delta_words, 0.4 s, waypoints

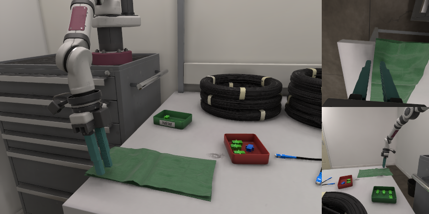R -140 290 453, 15 99 -7, 33 2 94, 21. Camera 1085, -1 32 95, 100 3 0

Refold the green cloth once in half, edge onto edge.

R left 1 down 20 away 1 tipleft 1 close 21
